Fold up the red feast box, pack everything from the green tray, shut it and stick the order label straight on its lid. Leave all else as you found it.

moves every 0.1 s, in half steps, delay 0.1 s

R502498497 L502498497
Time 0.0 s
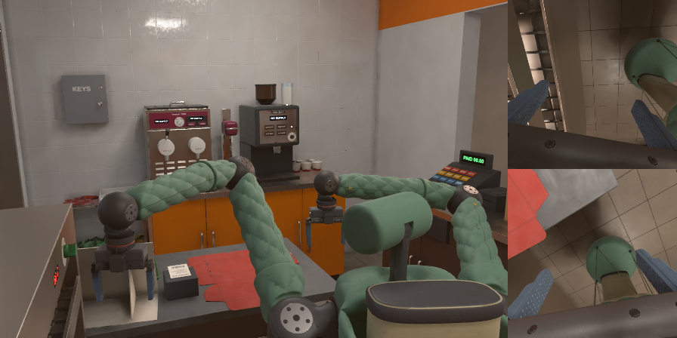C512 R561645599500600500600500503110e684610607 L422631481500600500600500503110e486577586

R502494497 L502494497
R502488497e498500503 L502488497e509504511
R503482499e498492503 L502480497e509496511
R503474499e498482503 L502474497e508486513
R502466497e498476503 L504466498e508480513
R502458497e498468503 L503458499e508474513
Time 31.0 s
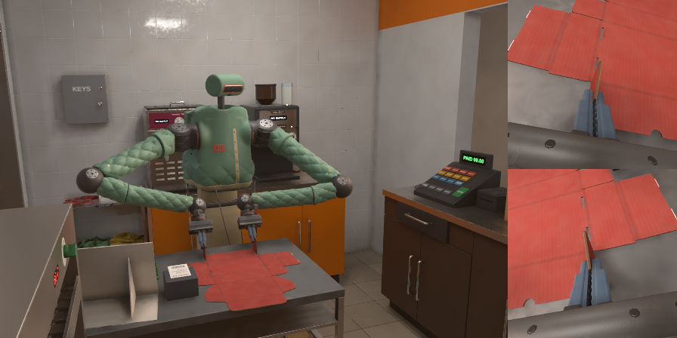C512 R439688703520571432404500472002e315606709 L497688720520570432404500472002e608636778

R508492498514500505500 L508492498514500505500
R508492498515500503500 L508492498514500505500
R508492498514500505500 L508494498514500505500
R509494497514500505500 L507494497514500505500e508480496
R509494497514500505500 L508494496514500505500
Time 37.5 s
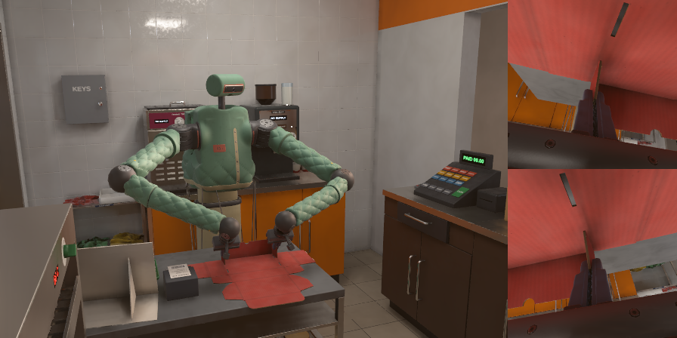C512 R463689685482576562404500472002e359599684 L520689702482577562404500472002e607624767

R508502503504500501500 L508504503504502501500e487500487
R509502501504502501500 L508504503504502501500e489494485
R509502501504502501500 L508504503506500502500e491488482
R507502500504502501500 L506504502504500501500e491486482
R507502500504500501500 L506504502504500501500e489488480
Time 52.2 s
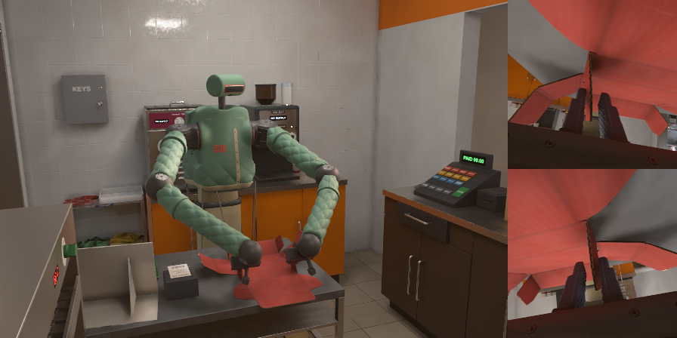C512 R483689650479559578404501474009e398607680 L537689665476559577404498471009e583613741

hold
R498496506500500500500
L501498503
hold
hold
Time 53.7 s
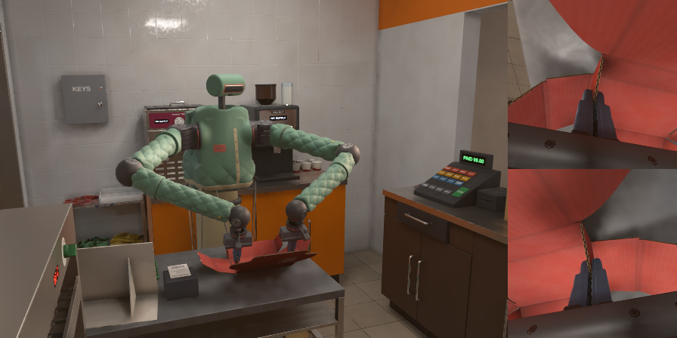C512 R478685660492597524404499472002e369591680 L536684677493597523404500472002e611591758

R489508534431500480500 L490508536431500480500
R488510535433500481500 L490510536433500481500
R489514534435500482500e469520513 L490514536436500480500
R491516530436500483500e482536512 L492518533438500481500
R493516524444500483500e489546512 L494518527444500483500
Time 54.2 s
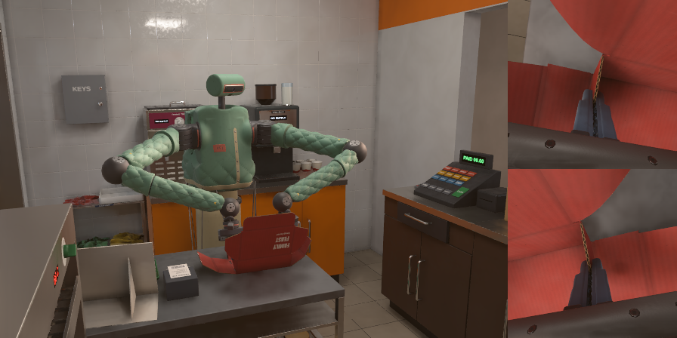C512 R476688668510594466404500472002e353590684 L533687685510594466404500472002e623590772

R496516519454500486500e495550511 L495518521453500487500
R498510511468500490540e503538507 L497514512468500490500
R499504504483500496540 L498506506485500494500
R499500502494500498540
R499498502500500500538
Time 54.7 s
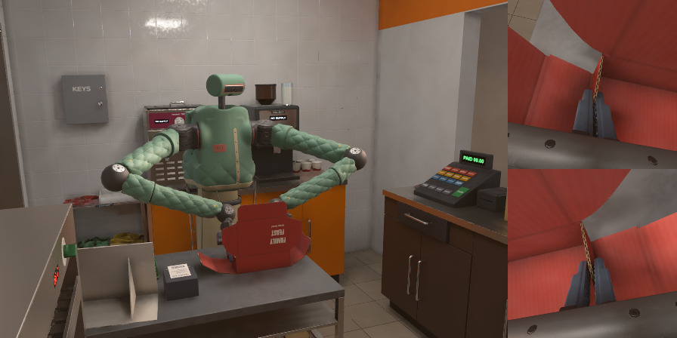C512 R475691671517578440404500472019e351599687 L532690689517578440404500472002e625599778

hold
hold
R501496503
hold
R492486519502500501500
R476466549506500502500
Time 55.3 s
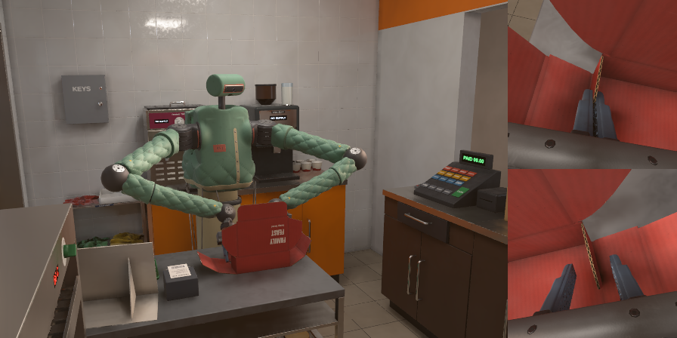C512 R475691672517579441404500472046e351599687 L532690689517578440404500472002e625599778

R466458578e473486508
R462468598496500499500e479504510
R471486599491500499500e490522508
R485498582492500497500e502528504
R496502555496500499460e516520499
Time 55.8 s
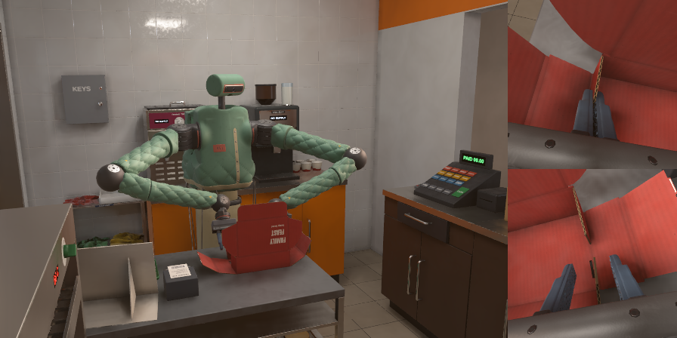C512 R467684692518578440404500472046e345599689 L532690689517578440404500472002e625599778

R500502524497500501460
R502500508500500500460
R501498503500500500460
R499496502500500500479
hold
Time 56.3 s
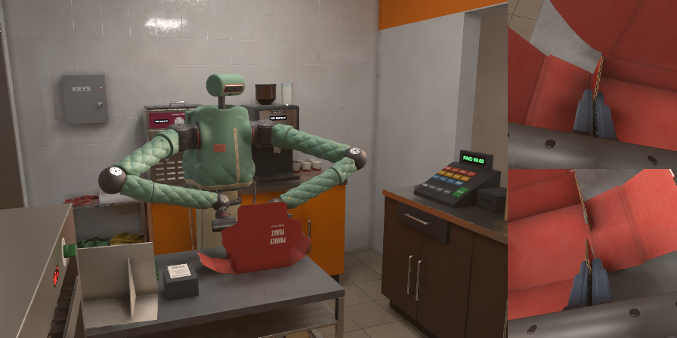C512 R467685697518577439404500472003e346602689 L532690689517578440404500472002e625599778

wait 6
R500500500
hold
hold
R505504486526500508500
R508508474552500516500e509452487
R509512465567502519500e511446484
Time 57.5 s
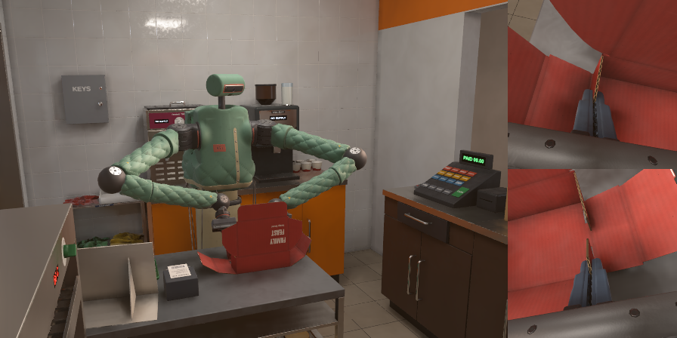C512 R467685696517581443404500471002e346600689 L532690689517578440404500472002e625599778

R508514467566502521500e524462483 L499500502500502500500
R507518468564502520500e536482483
R508522471564502520500e547494481
R509522477558502518500 L499500502
R505520482546502514500 L499500502496502499500
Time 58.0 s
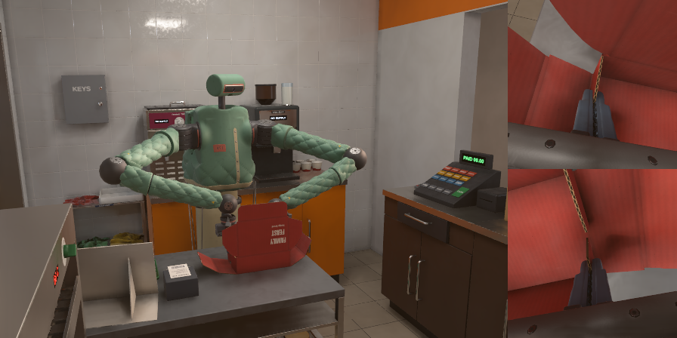C512 R470689688500600499404500471002e351591685 L532690689517578440404500472002e625599778

R503512492526502508500 L500498500474502492500
R501504498 L501494498448500484500e492542504
L500492500438500481500e487546498
L497494501450502485500e486538495
R499502502500500500518 L496496499468502490500
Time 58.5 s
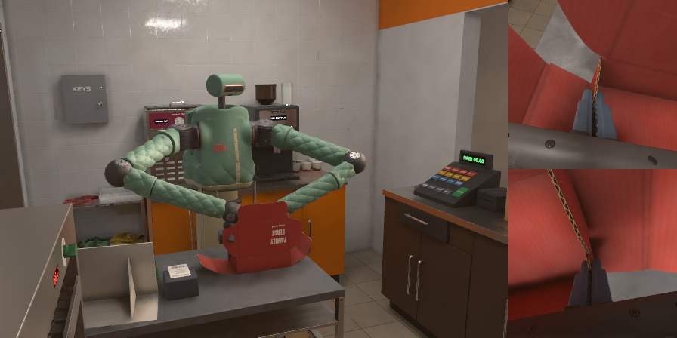C512 R470691685493598521404500472002e356593684 L533689688523558422404500472003e624605779

L496498499483502496500
L496500502
L499502502492500497500
R496484502500502493500
R485444507499502473500
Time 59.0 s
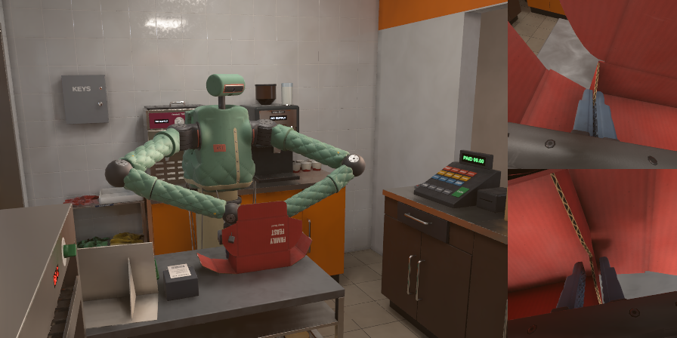C512 R471692685493598521404500472020e356593684 L533688688524547415404500473002e623608780

R465420505499504458480e382482545
R431434499498504457500
R407470490499504466500
R392492484500504471500
R393498482499504473500e385502583
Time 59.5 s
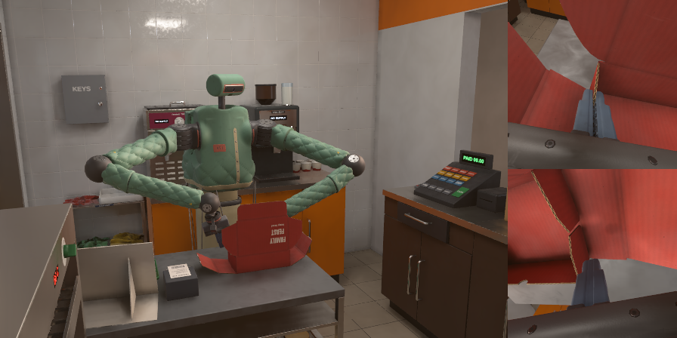C512 R459679685522596520407526474000e328590696 L532688688524546415404500473002e623608780

R393500482498502474500e397494582
R398508483499502473500e406498584
R416530484499504466500e426512576
R449554489499504463500
R509570504499504473500
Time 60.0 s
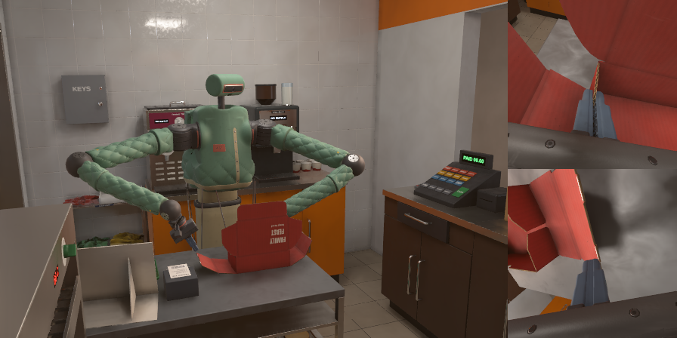C512 R432682680546587519417550476000e299590719 L532688688524547415404500473002e623608780

R550566515500502483500
R549540514
R520510506499500497500
hold
hold
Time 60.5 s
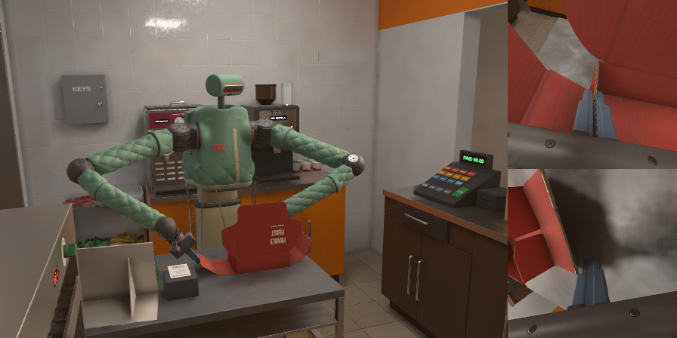C512 R437695681559579518424562478000e300597720 L532688688524547415404500473002e623608780

hold
R527482514
R549468521499500502512
R544462521e523492474
R524462511499500504524
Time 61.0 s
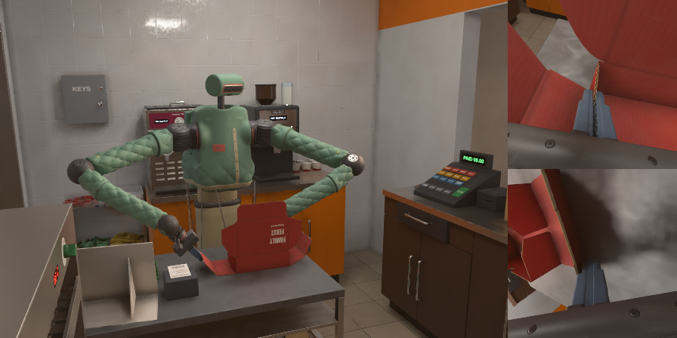C512 R441692683559579517425562477000e302597718 L532688688524547415404500473002e624608780

R521454512494498527500
R527444514487498551500
R537440513481500567512
R543444512477500572500e627454393
R549446514477500572513
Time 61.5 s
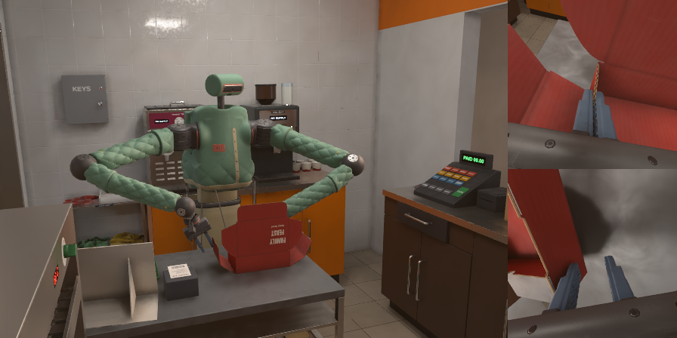C512 R446682685539591512413541474033e312590707 L532688687524546415404500473002e623608780

R558454518485500550500
R569468523493500522512
R572488525 L498504503498500499500
R574504527499500502500e588510461 L498502503500500500500
R555518518e568514472 L499502504503500499500
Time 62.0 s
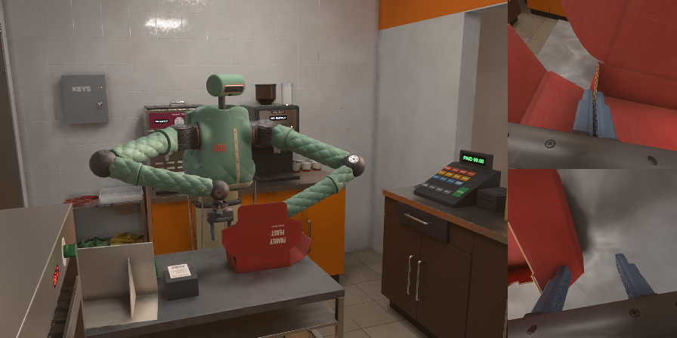C512 R463672689500600500404500471060e340584689 L532688688524546415404500473002e623609780

R532524510 L499500504504500501500
R513520506
R504508505498500499503
hold
hold
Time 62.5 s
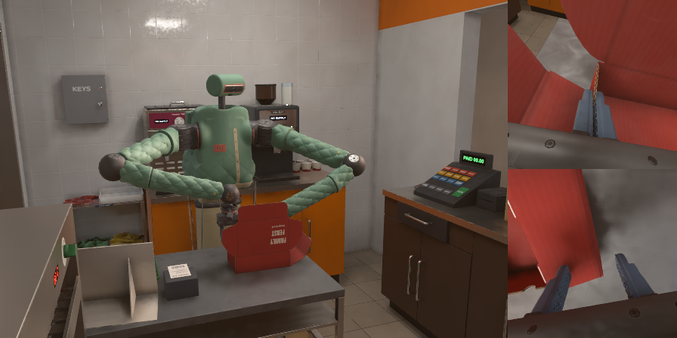C512 R471677692500600500404500471060e350587685 L533688688524548416404500473002e623608780

hold
hold
R504514505
R508530510500502500494
R506538509
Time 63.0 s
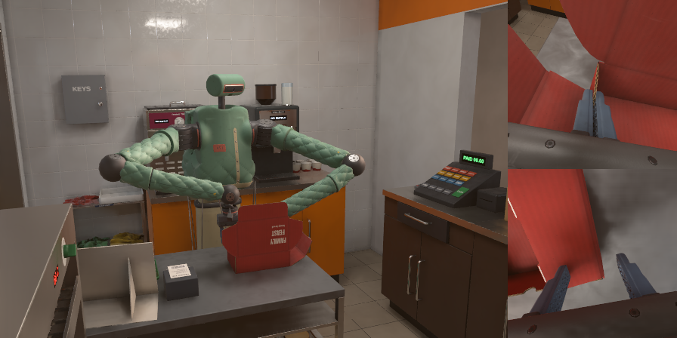C512 R471679692500600499404500471062e350587685 L532688688524548416404500473002e623608780

R503534507502500501484
R503534507511500502500 L501502503
R503532509518500505493
R500530507526500508500e529520493
R495528507530500509490e525522495
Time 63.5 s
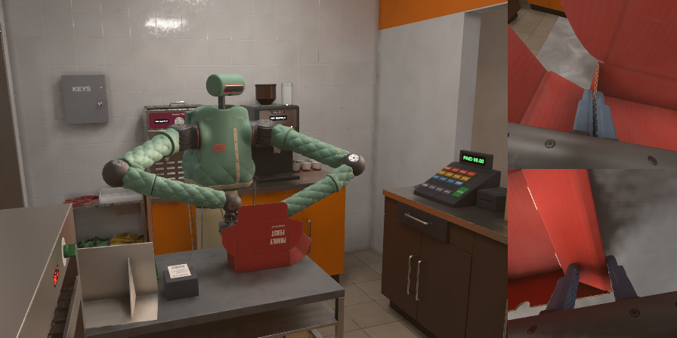C512 R472687694498600508404500472037e353593685 L532688688524549416404500473002e624607780

R492526504533500508500e524524497
R492526504535500509490
R489522502533500508500
R489520502529500508490
R484526501520498506500
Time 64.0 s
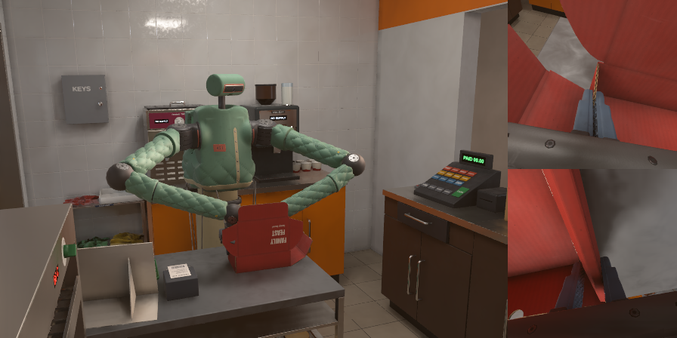C512 R471691694491593536404501473022e357597684 L533688688525549416404500472002e623608780

R482532502508498506490
R482534502
R482534502500500507500
R483542503
R483548503
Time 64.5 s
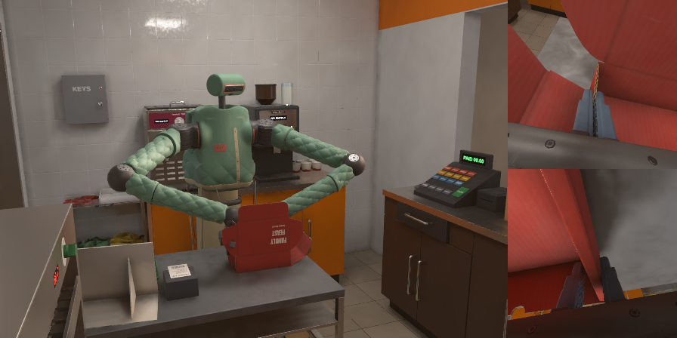C512 R471691694491590543404503472021e357599685 L533688688524549416404500473002e623608780

R482554502497500508490
R481552504498500506490
R481552504498500506490
R481554504497500508490
R478552504497500508490
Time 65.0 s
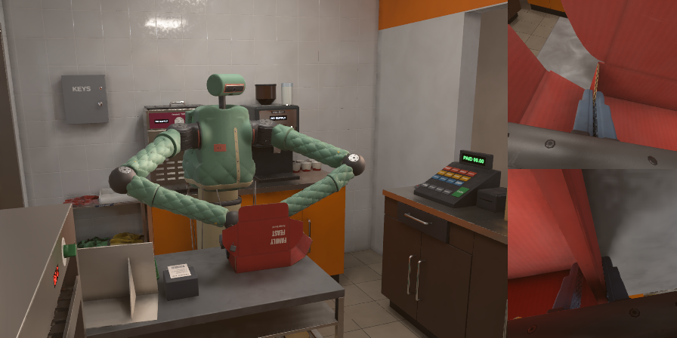C512 R471695694491590543404504472027e358602685 L533688688524549416404500473002e623608780

R478544504497500508490
R476540503497500508490
R476538503496500509490
hold
hold
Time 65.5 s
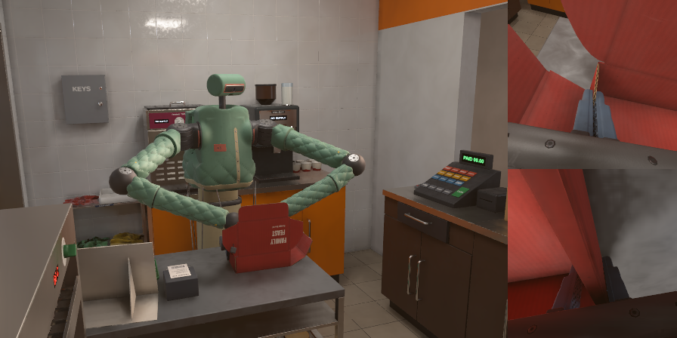C512 R471697694491590543404504472027e358603685 L533688688524549416404500473002e623608780

hold
hold
R478528504e515502496
R478520504
R478512504
R482504505500500507490
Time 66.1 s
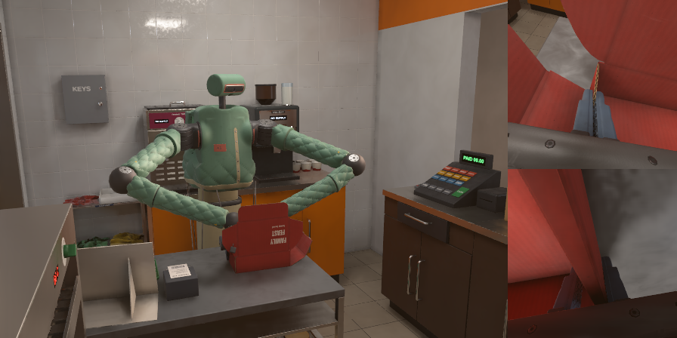C512 R471697694491590542404503472025e358602685 L533688688524549416404500473002e623608779

R485496504500500507490
R488490507500500507490
R491488506501500506490
R494492505502500504492
hold
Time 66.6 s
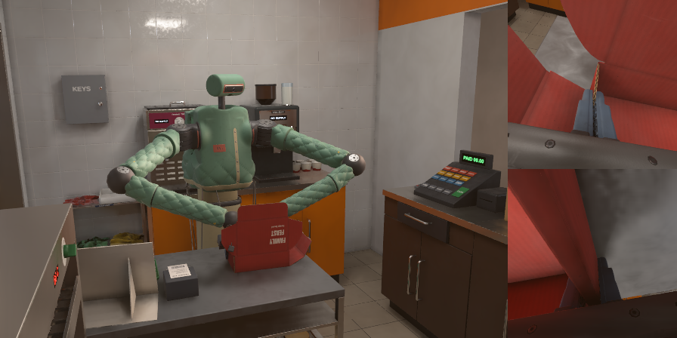C512 R469696694489590542404501472015e357601685 L532688688523549416404499474002e624607780

R498498503501500503500
hold
hold
R501502503502500501497 L503504502
R501508503
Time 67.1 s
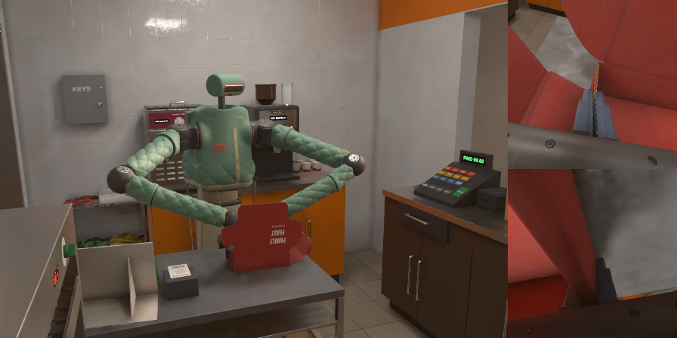C512 R468695694488590542404500472011e357600685 L532688688523549416404499474002e624607780

R501512503
R498516503 L502506501
R498520503
R498526503
R498532503
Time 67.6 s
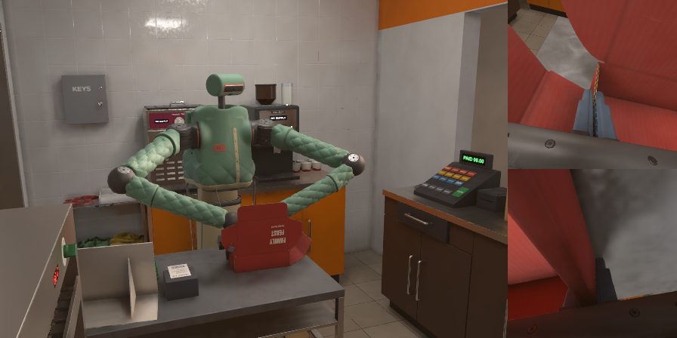C512 R469697694489590542404500473010e358601685 L532688688523549416404500473002e623608780

R498536503
hold
hold
hold
hold
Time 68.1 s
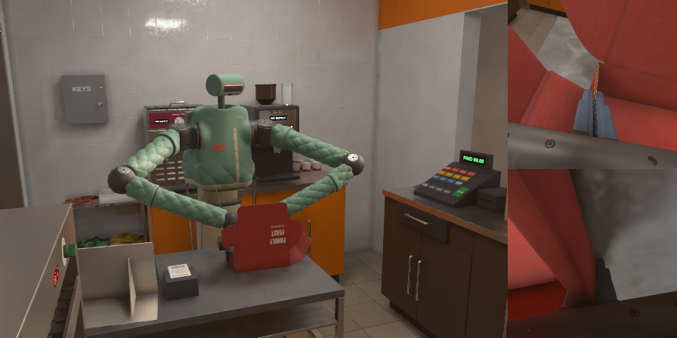C512 R469698693489592539404500473010e358602685 L532688688523549416404500473002e623608780

hold
hold
L500498500500500500500
hold
hold
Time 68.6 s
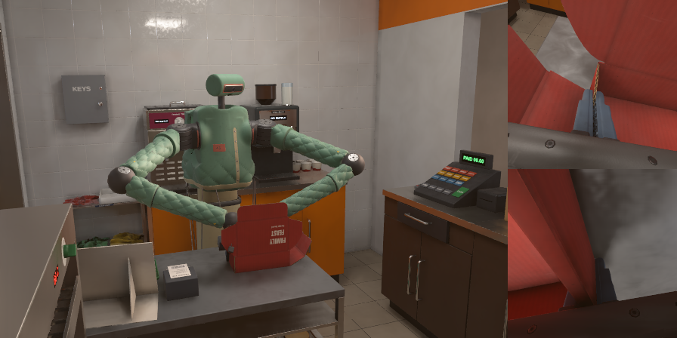C512 R469698693489592537404500473009e358602685 L532688688523549416404500473002e623608780

hold
hold
L499498502500500500500
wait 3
L499498502500500500518
hold
hold
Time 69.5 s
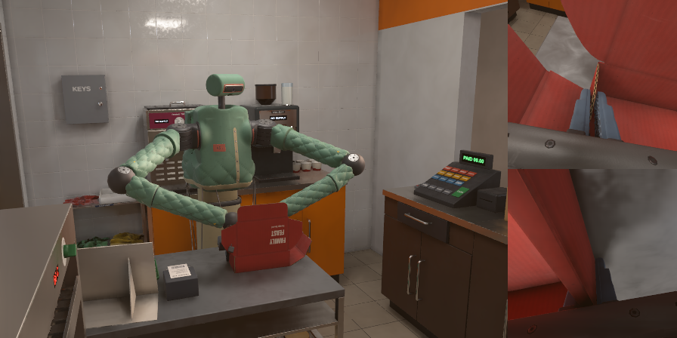C512 R469698693489592537404500473009e358601685 L532688688523549416404500473018e623608780

hold
L500500500
L502504497498498499500
L503506495
L503508495
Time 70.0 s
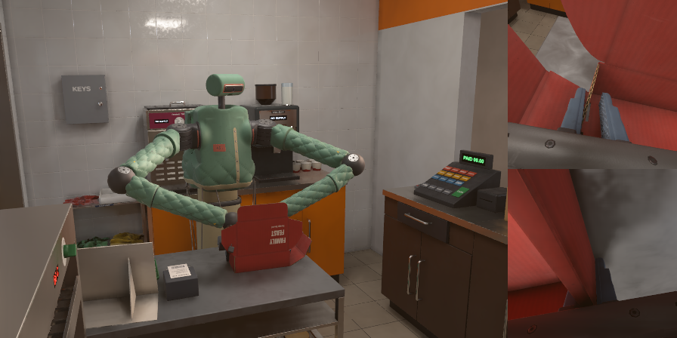C512 R469698693489592537404500473009e358601685 L532688687524549416404500473020e623608780

R498522511 L504494501504502505500
R498516511 L504460515516506516500e529456525
R498510511 L504426529527512528500e549418546
R498504511 L506412541534514535500e554402559
R498500511 L514424551535514534480e553408571
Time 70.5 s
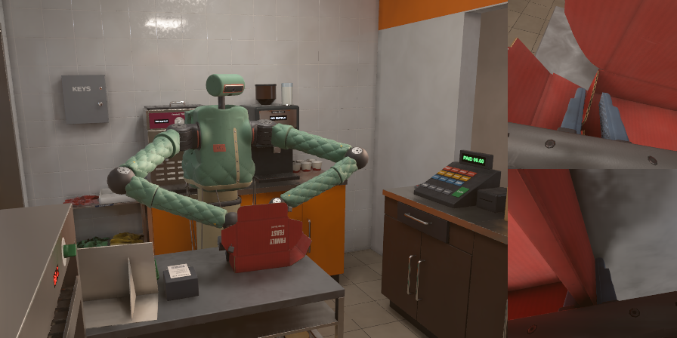C512 R469698693489592537404500473009e358601685 L533680690512562423403491477020e628600785

R496500509512498503500 L531448560533514533500e552418587
L549470570533514533500e552424604
L562486576533514533500e543432607
L563490577532514531500e533436600
L561490573531512529500
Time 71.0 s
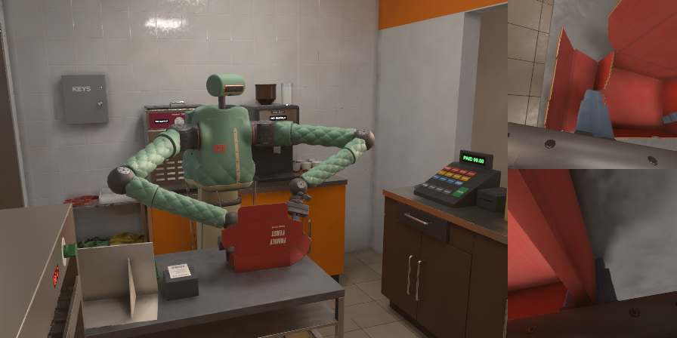C512 R469698694489591539404500473009e357601685 L544671707483581444406469483000e642580809

L555494565530512528500
Re516514499 L545510543530512528500e510482546
L539528522530512528500e504516519
L534536511530512528500e499540502
L512546503528512526500e496548481
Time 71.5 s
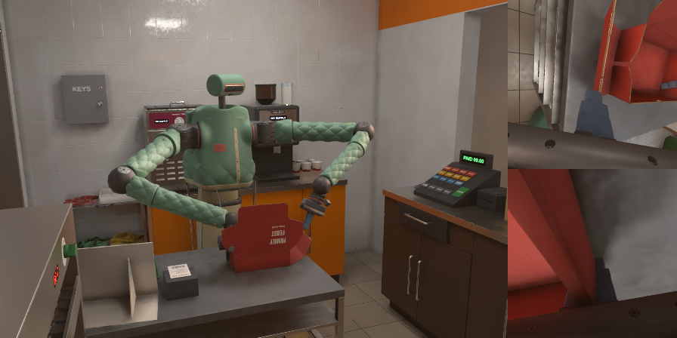C512 R469698694489591539404500473009e357601685 L557674718458585469414452482000e646572828

L472566495525510524500e487552438
L449568489518506517500e481550419
L461540493509504508500e487528445
Le493512475
hold
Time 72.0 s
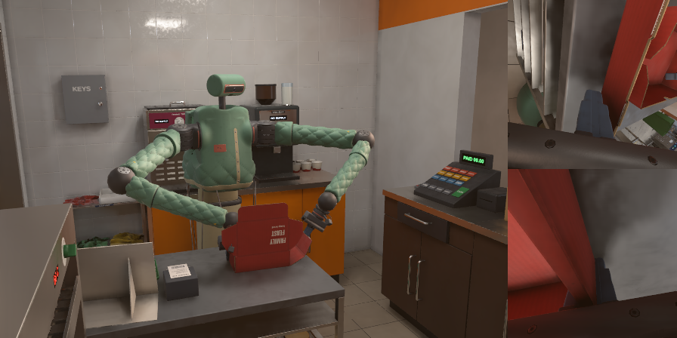C512 R469698694489592539404500473009e357601685 L552686717444581485421442479000e644582819

L501498503
L493492500502500489515e494502477
L478476497508500467500e487484445
L466460493515500447500e475460405
L461450490516498438515e463440377
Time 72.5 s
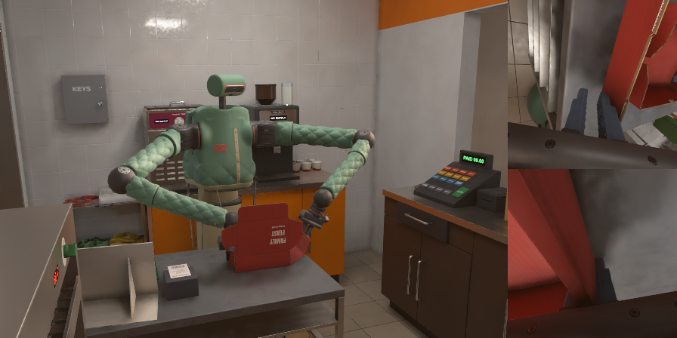C512 R469698694489591539404500473009e357602685 L550685717451586488416450478015e644581815

L456448487515498435500e446436356
L449450487514500437515e429436342
L440460485509500458500e432456369
L434472484505500482515e443474400
L431492487
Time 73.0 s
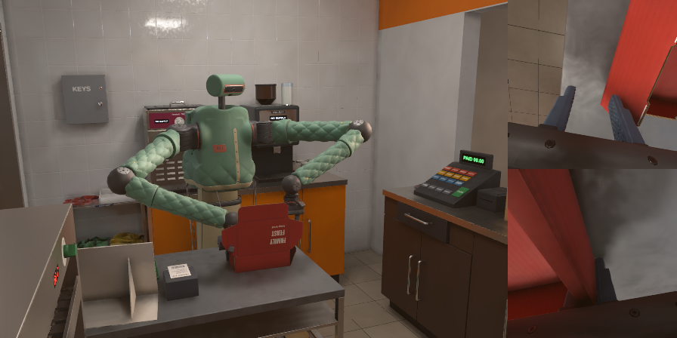C512 R469698694489591539404500473009e357602685 L537673713500600499404499474055e631566784

L433502485
L449520489
L467530495
L484534499
L490536500500500500497
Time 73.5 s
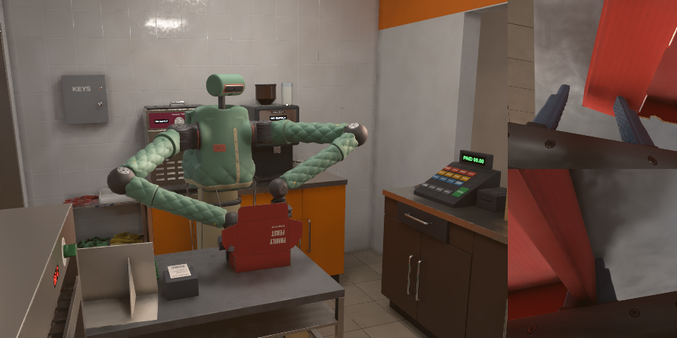C512 R469698694489592539404500472009e357601685 L525677710500600500403500474059e622568770

L494538501e486524481
L494536501500500500484
L493534503506500502500
L492532504517500504493
L495530507527500506500
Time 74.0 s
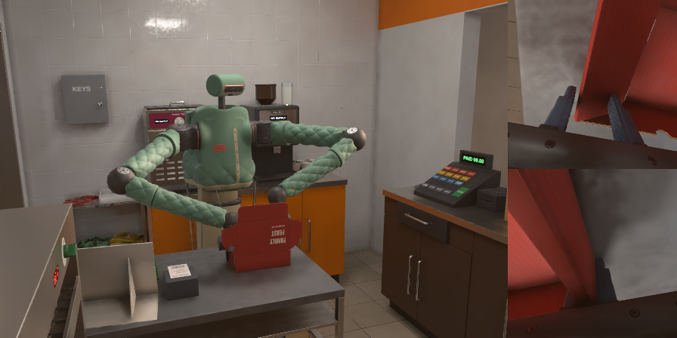C512 R469698694489592538404500472009e357601685 L523686709499600503403500474037e620573767

L500528507530500509496
L503528507533500508500e482534480
L502526508533500508500e476532474
L503518507535500509500
L503516507532500510490
